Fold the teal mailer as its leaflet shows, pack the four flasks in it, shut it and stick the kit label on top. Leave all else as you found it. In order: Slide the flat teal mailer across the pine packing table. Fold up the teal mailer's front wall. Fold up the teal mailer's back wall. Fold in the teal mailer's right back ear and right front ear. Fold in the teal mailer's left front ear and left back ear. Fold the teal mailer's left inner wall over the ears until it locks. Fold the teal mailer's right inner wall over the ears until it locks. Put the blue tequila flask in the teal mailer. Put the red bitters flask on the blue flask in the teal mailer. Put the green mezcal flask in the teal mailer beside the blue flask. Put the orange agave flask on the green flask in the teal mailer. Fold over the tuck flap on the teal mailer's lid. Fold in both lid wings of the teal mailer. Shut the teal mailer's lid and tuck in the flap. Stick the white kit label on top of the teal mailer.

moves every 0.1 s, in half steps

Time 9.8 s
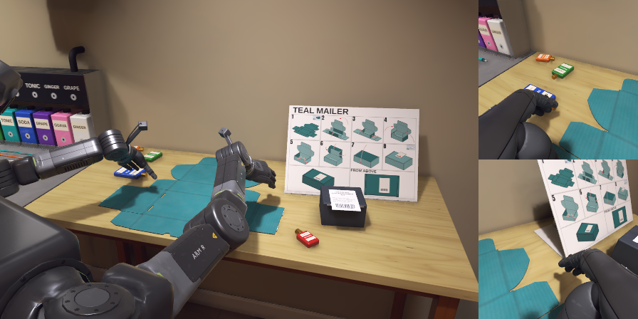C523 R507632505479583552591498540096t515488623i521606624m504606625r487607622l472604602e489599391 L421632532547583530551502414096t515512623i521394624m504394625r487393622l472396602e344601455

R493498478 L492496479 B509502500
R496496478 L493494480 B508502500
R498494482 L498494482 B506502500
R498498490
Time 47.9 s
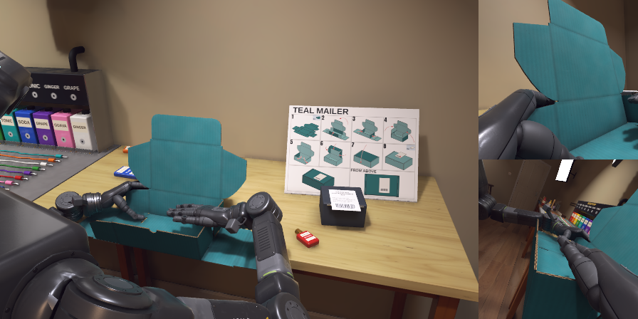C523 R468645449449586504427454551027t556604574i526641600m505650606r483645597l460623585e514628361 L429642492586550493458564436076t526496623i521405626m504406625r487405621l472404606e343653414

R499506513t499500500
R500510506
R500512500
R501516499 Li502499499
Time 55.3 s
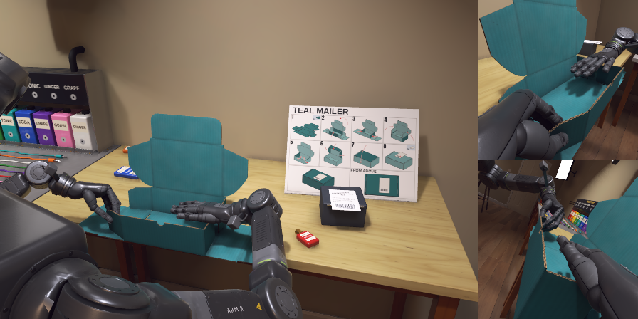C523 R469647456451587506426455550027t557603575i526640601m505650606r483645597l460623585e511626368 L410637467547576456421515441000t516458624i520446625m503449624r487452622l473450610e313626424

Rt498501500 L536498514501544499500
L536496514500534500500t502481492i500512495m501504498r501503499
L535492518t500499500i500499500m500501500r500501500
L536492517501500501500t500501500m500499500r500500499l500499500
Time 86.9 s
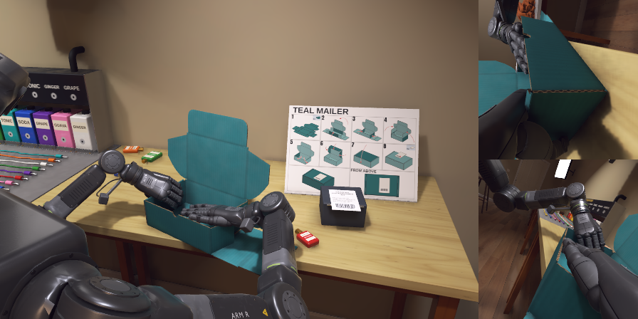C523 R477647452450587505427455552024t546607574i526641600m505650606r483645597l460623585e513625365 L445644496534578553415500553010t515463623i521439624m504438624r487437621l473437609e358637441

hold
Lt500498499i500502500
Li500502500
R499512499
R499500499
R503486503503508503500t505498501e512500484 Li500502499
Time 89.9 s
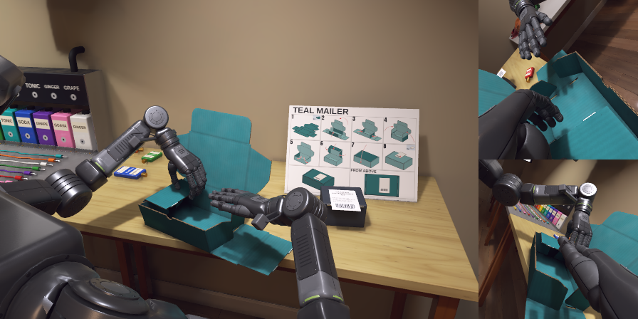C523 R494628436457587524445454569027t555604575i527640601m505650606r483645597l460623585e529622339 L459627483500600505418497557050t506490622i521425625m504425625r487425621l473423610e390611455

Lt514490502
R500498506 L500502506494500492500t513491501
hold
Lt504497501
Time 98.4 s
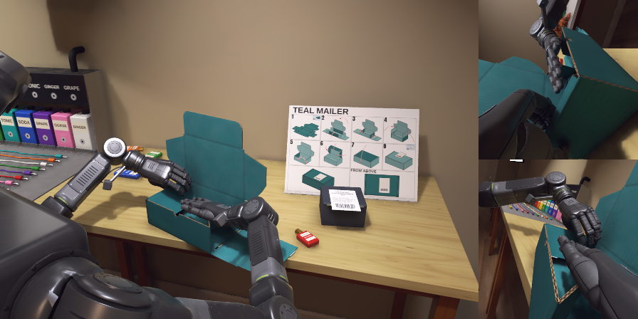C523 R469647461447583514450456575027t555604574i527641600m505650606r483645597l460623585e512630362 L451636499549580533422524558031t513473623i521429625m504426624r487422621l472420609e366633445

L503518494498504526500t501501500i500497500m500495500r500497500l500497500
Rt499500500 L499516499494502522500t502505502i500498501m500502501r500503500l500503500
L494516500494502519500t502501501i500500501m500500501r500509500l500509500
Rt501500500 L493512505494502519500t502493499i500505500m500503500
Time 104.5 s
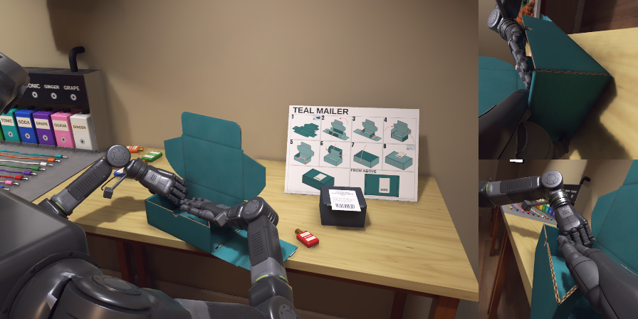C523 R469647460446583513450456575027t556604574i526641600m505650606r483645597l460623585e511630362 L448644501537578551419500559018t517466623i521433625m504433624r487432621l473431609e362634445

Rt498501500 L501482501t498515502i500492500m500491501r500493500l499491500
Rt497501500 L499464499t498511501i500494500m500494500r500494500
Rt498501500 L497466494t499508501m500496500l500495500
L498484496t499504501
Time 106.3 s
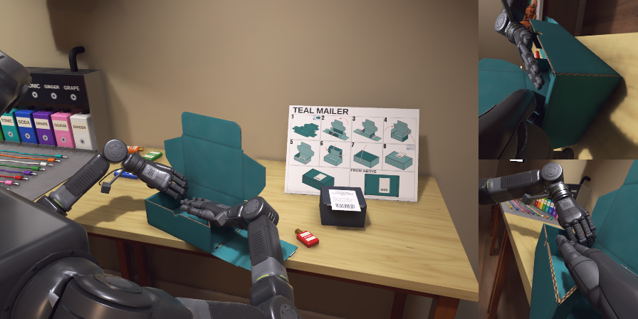C523 R469647460446583513450456575028t558602574i526641600m505650607r483645597l460623585e512630361 L447639501538577552419500559039t515480624i521427625m504426625r487425622l473423609e361633445

R532470491508502494500t498501500 L504452490489500509500
R545464490515502487500t496502500 L506426484477500517500t500501500i500499500m500499500r500499500l500499500
R550464489518500484500t498502500m500499500 L513418480463500526500i500499500
R549468479515500487500t499501500m500503496 L526434472452500532500
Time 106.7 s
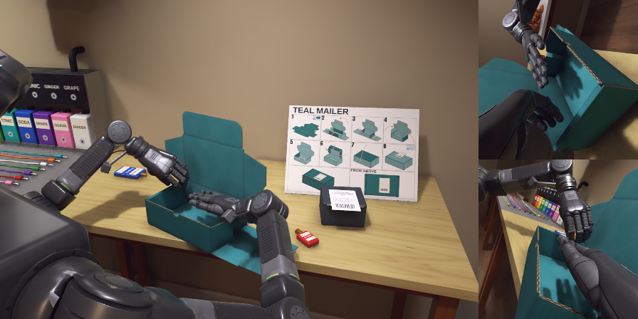C523 R478640459453586521448454572026t556604574i526641600m505650607r483645597l460623585e516628358 L449627498529587539419501559040t515481624i521425625m504425625r487425622l473423609e368623453

R546468461 L541466459449498535500
R544468443t499500500 L552498450452498535500
R544466434e537488445 L550522451459498530500
R542466433t501500500 L537542463470498521500
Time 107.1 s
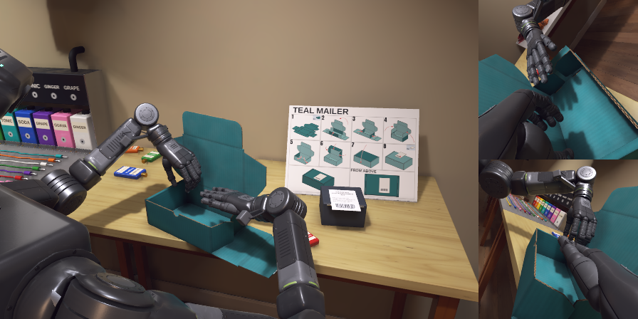C523 R488634449456586524446453570026t555604574i526641600m505650606r483645597l460623585e523626349 L457626488507600507419502558041t515481624i521425625m504425625r487424622l473423609e386611456

R542466436t501500500 L516572479484500512500
R532474448 L504586493494500503500
R516486471 L499584499
Rt501500500 L497566500
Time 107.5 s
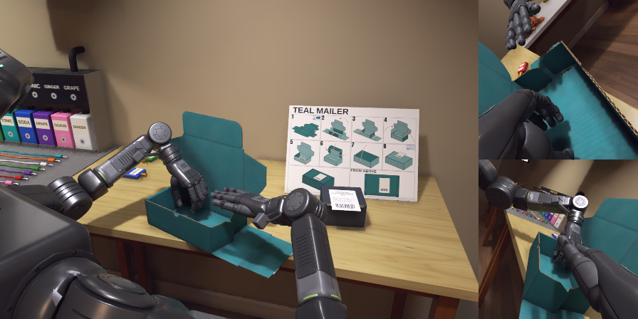C523 R495629439456586524446453570027t556604574i526641600m505650606r483645597l460623585e528624340 L460640485501600499418502558041t515481624i521425625m504425625r487424622l473423609e388616453

L497550500
L499534499
Rt499500500 L499522499
hold
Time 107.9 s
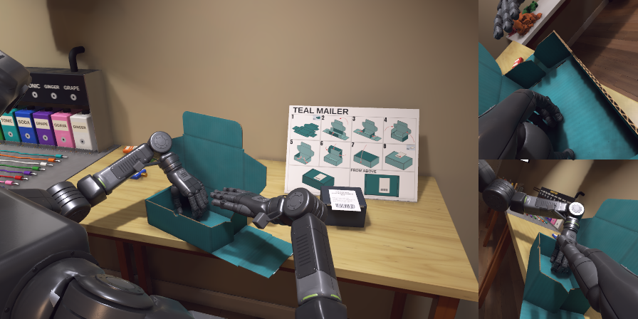C523 R494629439456586524446453570027t558603574i526641600m505650606r483645597l460623585e528624340 L460647485501600500418501558042t515482624i521425625m504425625r487424622l473423609e388618452

hold
L497520500
Rt497501500 Lt499499500
R499498501t499500500 Lt498499501
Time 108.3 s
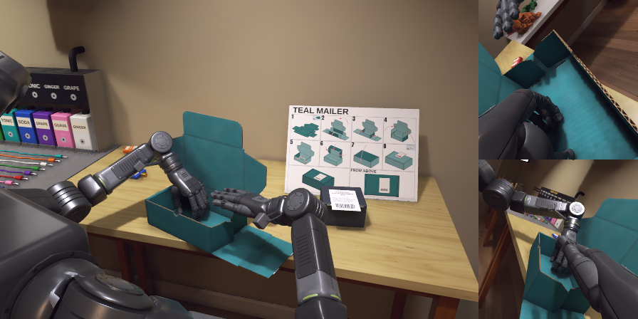C523 R495629439456586524446453570027t556604574i526641600m505650606r483645597l460623585e528624340 L460647485501600500418500558042t516482624i521425625m504425625r487424622l473423609e388618452

Rt501500500 Lm500499500
R499498504t501500500 Lt499495500i500502500m500501500
Lt499499500i500500501m500500501
hold
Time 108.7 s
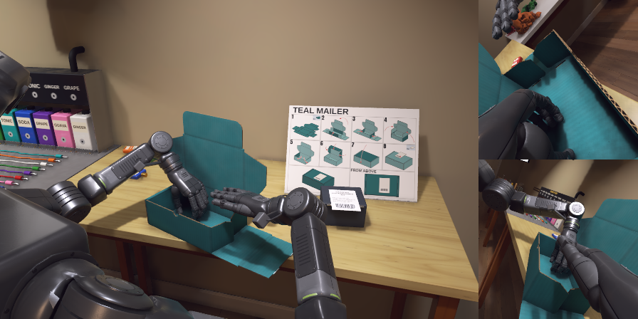C523 R495629439456586524446453570027t556604574i526641600m505650606r483645597l460623585e528624341 L460647485501600500418500558041t516482624i521426625m504425625r487424622l473423609e388618452

R499498501 Li500499500
hold
Lt498499500i500498500
Rt509494503i500498501m500503496r500500501
Rt522470519i498488511m500492506r501495505l501499501 Lm499499500
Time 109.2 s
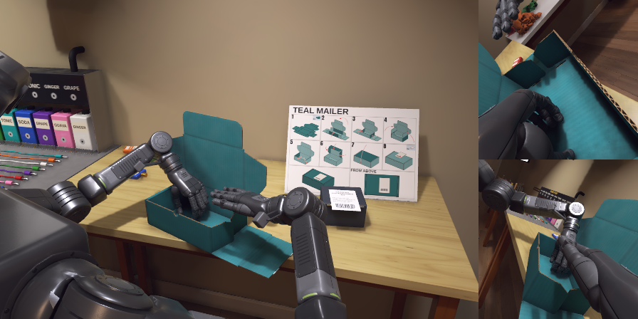C523 R494629439456586524446453570027t557603575i526640601m505650606r482645597l460623585e528624341 L460647485501600500418501558042t516482624i521425625m504425625r487424622l473423609e388618452

Rt516440537i496476519m499475515r502483515l503496505
Rt484416546i496476516m499466516r504476518l507490511
Rt446412533i497479511m500468510r504471517l509487513 Lt497499501
Rt445440514r503479510l508486512 Lt497498501
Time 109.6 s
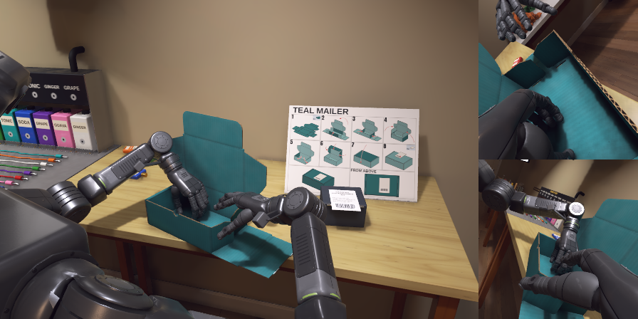C523 R494629439456586524446453570067t565535617i522614621m504620623r485626613l465617592e528624341 L460647485501600500418501558042t516482624i521425625m504425625r487424622l473423609e388618452

Rt466467500m500490501r501486506l505491507
Rt489486497m500496500l502495504
Rt493494498r500497501l501499501 Lm501500500
Ri500503499e490514505
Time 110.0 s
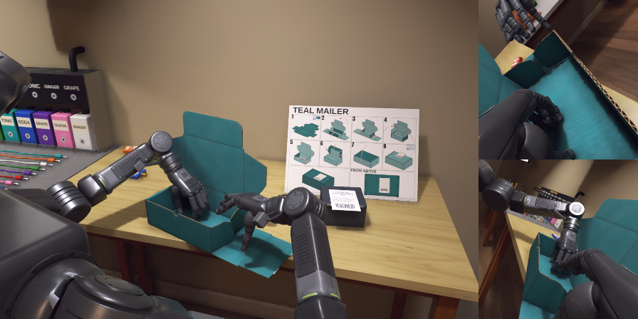C523 R494629439456586524446453570096t520488623i521603625m504607625r487608622l471605602e528624341 L460647485501600500418500558042t516482625i521424626m503425625r487424622l473423609e388618452

Re475530512
Re467538518 Lt497498500i500501500
Re461538522
Re461536522
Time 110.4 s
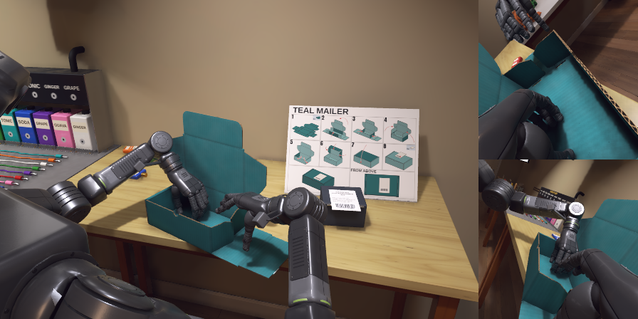C523 R494629439456586524446453570096t515487623i521604625m504607625r487607622l472605602e522631344 L460647485501600500418500558042t515482625i521425626m504425625r487424622l473423609e388618452

hold
Re488510508 Lt496498499
hold
hold
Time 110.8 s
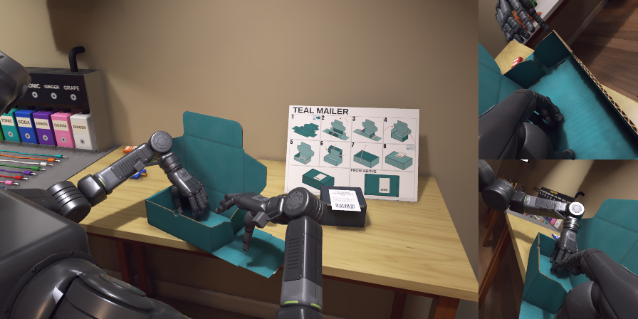C523 R494629439456586524446453570096t515487623i521604625m504607625r487607622l472605602e518634346 L460647485501600500418501558042t515482624i521425625m504425625r487424622l473423609e388618452

hold
R503494508488518510500t500505501i500498500m500498500r500498500l500499501
R509490517475536521500t500511502i500493501m500492500r500493500l501495503 Lm499500500
R512488519469546525500t500515501i500489500m500487500r500488500l501491505
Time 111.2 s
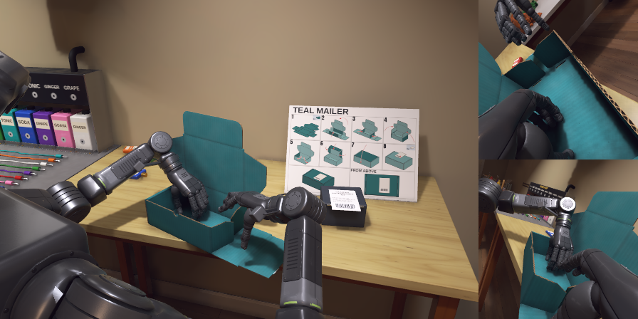C523 R495628441452585522459456580095t515491623i521599626m504604625r487604622l472603603e518634346 L460647485501600500418501557042t515482624i521425625m504425625r487424622l473423609e388618452

R512490519469546525500t500512501i500493499m500487500r500488500
R512488519469546525500i500496498m500488500r500488500l500491504
R511492521469544525500i500494499m500488500r500488500l500491503
R505504521474538522500t500501498i500489500m500488500r500488500l500491502 Lm501500500
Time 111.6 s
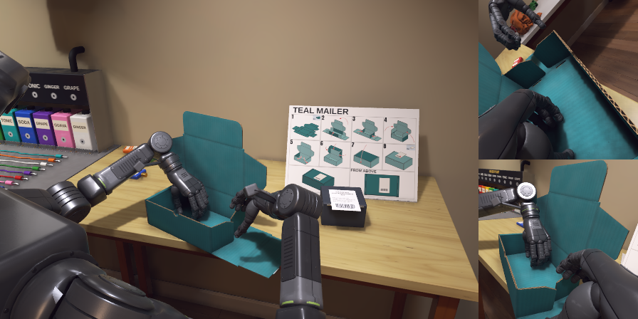C523 R497626444445581520490469595071t515504626i521592625m504589625r487590622l472593608e519633345 L460647485501600500418501557042t515482624i521425625m503425625r487424622l473423609e388618452

R497522521477532519500t500507499i500488500m500488500r500488500l500489501 Lt496497501i500499500
R484548523485522513500t500510500i500488500m500490500r500494500l500488500
R477564528490514508500t500511500i500495500m500495500r500495500l500495500
R478550536t500510500i500495500m500497500r500496500l500496500 Lt496497500
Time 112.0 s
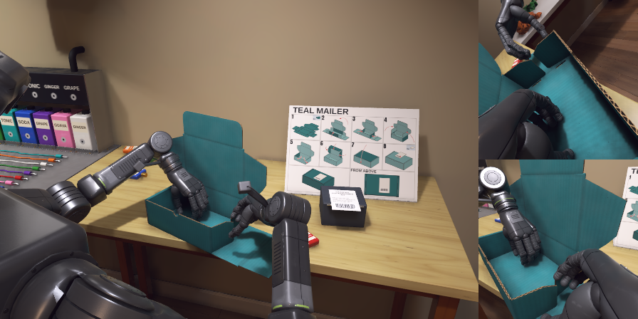C523 R495634449439577521513484598048t515513625i521576625m504575625r487578622l472578609e516636346 L459647485501600500418500557042t515481625i521424625m504425625r487424622l473423609e388618452

R482520546t500503500l500498500
R478502548t501514498i500490499m500495499 Li500501500
R469498542t502526494i500484497m500492498
R462498536t502522495i500487497m500491498r500492500l500492500
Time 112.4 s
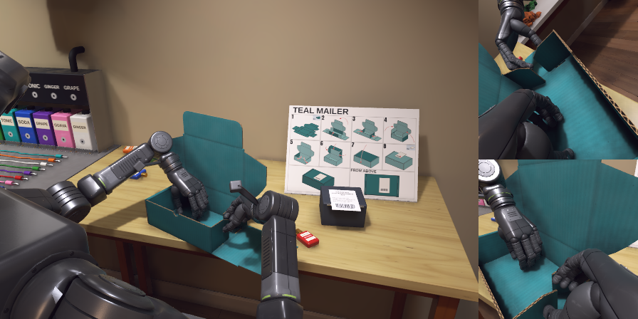C523 R490637458439577520513484598025t516528623i521566624m504570624r487574622l472576609e512636353 L459647485500600500418500557041t515481625i521425625m504425625r487424622l473423609e388618452

R456498527t500507498i500499499m500499500r500500499l500499500
R451500515t499490503i500509502m500505502r500501500l500501500
R449500505t499486504i500511503m500507502r500504500
R449500494 Lt496498499
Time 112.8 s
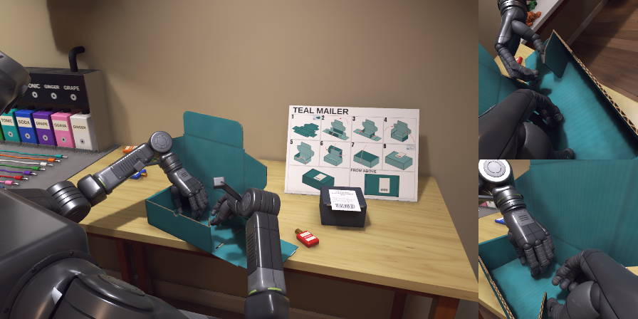C523 R480636461440577521513484598024t515530623i521569625m504570625r487573622l472575609e508637357 L459647485501600500418500557041t515481625i521425625m504425625r487424622l473423609e388618452

R454500488t500493501i500503500l500501500
R470500489t500495501i500502500m500502500r500501500l500501500
R488500495t500493501i500503500m500503500r500502500l500502500
Rt500493500i500504500m500504500r500503500l500503500 Lt496498500
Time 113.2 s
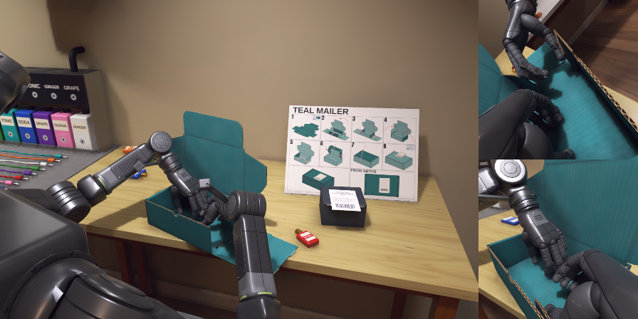C523 R474636459440577521514484598035t515524624i521573625m504574625r487574622l472576609e506639356 L459647485501600500418501557042t515481624i521425625m504425625r487424622l473423609e388618452

Rt500493500
Rt501494500r500502500
R501496501t501494500i500501500r500502500
R507482507i500501500r500502500
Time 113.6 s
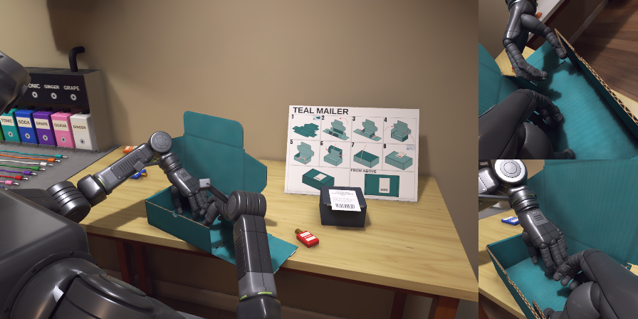C523 R474636459440577521513484598042t514519624i521576625m504576625r487577622l472579609e507639356 L459647485501600500418501557042t515481624i521425625m504425625r487424622l473423609e388618452

R513462512t501494500i500502500m500501500r500503500l500502500 Li500499500
R516440515
R523430507500502503500t501495500i500503500m500503500r500503500l500503500
R549446482501512514500t501496501r500501500 Lt496498501
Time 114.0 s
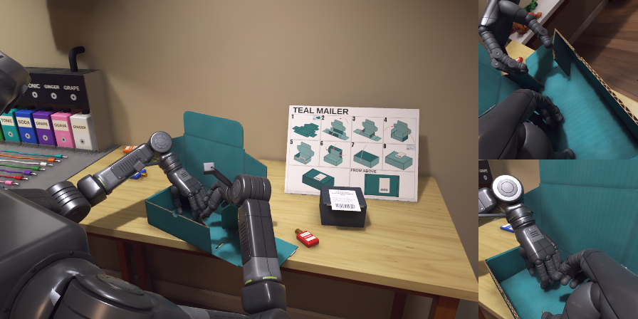C523 R477625462439576521514484598050t515513624i521578625m504578625r487579622l472581609e509633361 L459647485501600500418501557042t515481624i521425625m504425625r487424622l473423609e388618452

R577474454502522524500t500498500i500503500m500503500r500502500l500503500 Lm499500500
R593490436504526531500t500501500m500502500
R595494432504528534500t499500500i500504500m500504500r500504500l501503500
R584504425507530534500t500498500i500504500m500504500r500504500l501504500 Li500501500
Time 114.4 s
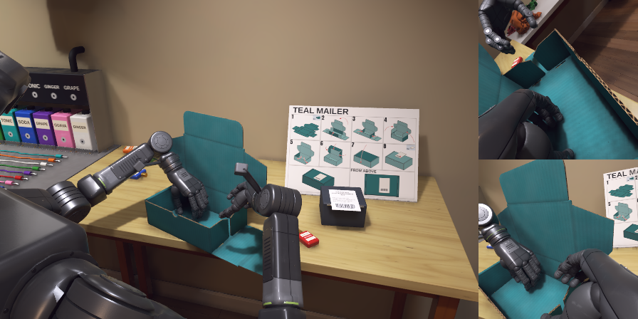C523 R494621451430563534533487593055t515512624i521581625m504581625r487582622l472584609e513638347 L460647485501600500418500557042t515482625i521424625m504425625r487424622l473423609e388618452

R570516418510534534500t500498500i500503500m500503500r500502500l500502500
R557526411513536533500t500494500i500506500m500506500r500506500l500505499
R547534407516536533500t500498500i500502500m500502500r500502500l500502500e439558377
R524544408514534529500t500493500i500506500m500506500r500507500l500505499 Lt496498499
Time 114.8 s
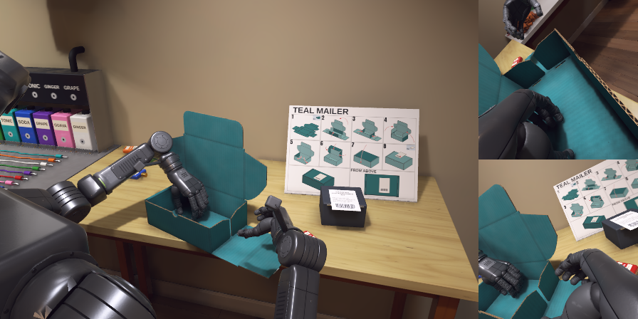C523 R507625433429542557559489580065t515507624i521587625m504587625r487587622l472590609e507649322 L460647485501600500418500557042t515482625i521425625m503425625r487424622l473423609e388618452

R499550412512528525500t500498500i500502500m500502500r500502500l500501500
R475556415511524521500t500493500i500506500m500506500r500506500l500505498
R460560417509520517500t500498500i500502500m500502500r500502500l500502499
R453562419508518515500t500494500i500506500m500506500r500506500l500506498 Lm501500500
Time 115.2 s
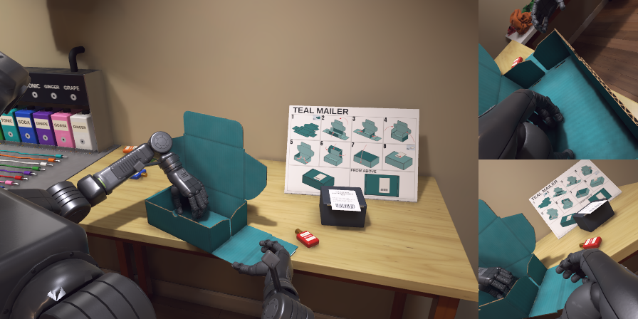C523 R505633417435527571573493569074t515503624i521591625m504591625r487592622l472592608e486656299 L459647485501600500418501557042t515482624i521425625m503425625r487424622l473423609e388618452

R456558424508518512500
R472536453505512510500e427492444 Li500499500
Re469496480
R500502503
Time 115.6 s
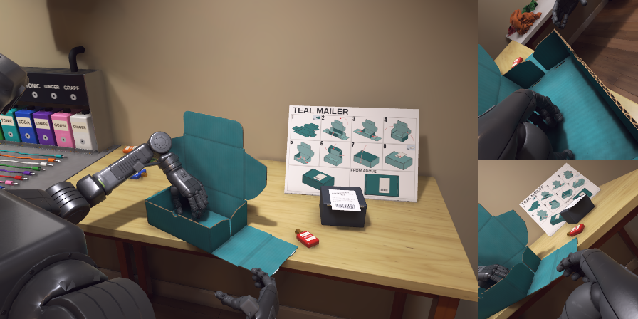C523 R498642404442519579580496560083t515498624i521596625m504595625r487596622l473595607e470655286 L459647485501600500418501557042t514482624i521425625m504425625r487424622l473423609e388618452

hold
hold
Lt498498500
Lt498498501
R500504506
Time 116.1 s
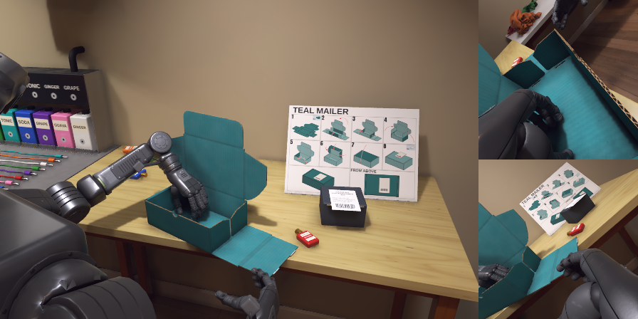C523 R498642404441519579580496560083t515498624i521596625m504596625r487596622l473596607e471655286 L459647485501600500418501557042t514482624i521425625m504425625r487424622l473423609e388618452

Li500500501
hold
R502500504 Lt498498500i500501500
hold
Lt499498500
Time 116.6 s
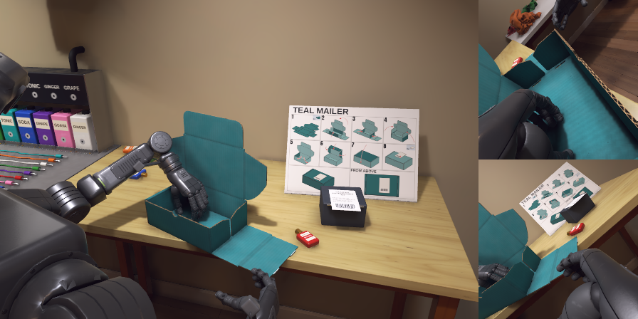C523 R498643405441519579580496560083t515498624i521596625m504596625r487596622l473596607e471655286 L459647485501600500418501557042t514482625i521425626m504425625r487424622l473423609e388618452

Re488508510
Re462518530 Lt499498500
Re443524545
Re437520554
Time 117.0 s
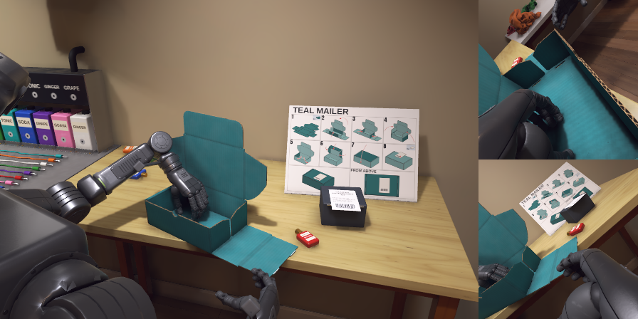C523 R498643405441519579580496560083t515498624i521596625m504596625r487596622l473596607e464658291 L459647485501600501418500558042t515482625i521425625m504425625r487424622l473423609e388618452

Re439518558
Re442514561 Lt499498500
Re446512565
Re459506554
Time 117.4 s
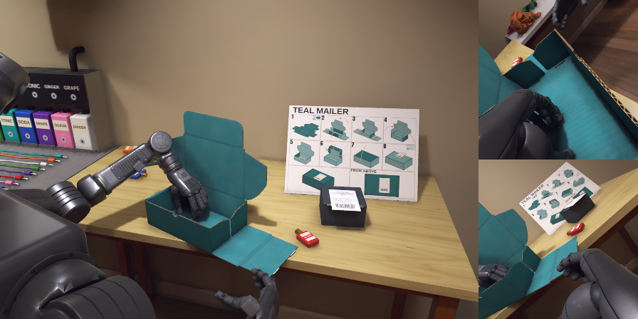C523 R498643405441519579580496560083t515498624i521596625m504596625r487596622l473596607e452661303 L459647485501600501418500558042t515481624i521425625m504425625r487424622l473423609e388618452

Li500499500
hold
hold
R506532517495508509500t500503500i500497500m500497500r500497500l500498501e500498492
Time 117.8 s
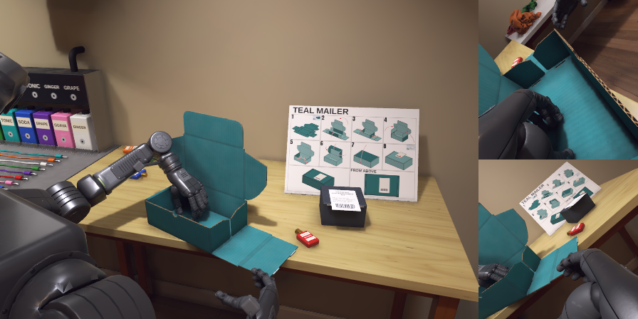C523 R498643405441519579580497560083t515498624i521596625m504596625r487596622l473596607e449661307 L459647485501600500418500558041t515481624i521425625m504425625r487424622l473423609e388618452

R511560532491516516500i500498500m500499500r500494500l500496502e501498487 Lt500498500
R516564545489518517500t500509501i500495501m500498500r500494500e517500491 Lt500499500
R525548553492514515500t500504500i500496500m500496500r500497500e537504501
R537526561496508507500t500503500i500496500m500495500r500498500e566508514
